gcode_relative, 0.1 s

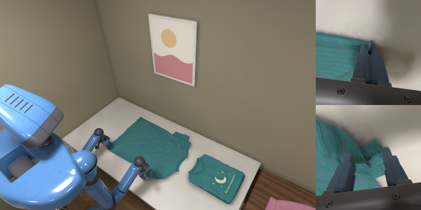R 430 -258 871, 18 4 -98, -93 32 -16, 46. L 478 219 824, 17 0 -99, 1 100 0, 4. Base. Camera -164 -958 2286, 58 50 -64, 60 -79 -8

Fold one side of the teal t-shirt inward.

T1 G91 G1 X0.9 Y1.4 Z-5.6 A-1.1 B0.8 C3.1 S46.1
T2 G91 G1 X0.0 Y0.0 Z0.0 A0.0 B0.0 C0.0 S0.0
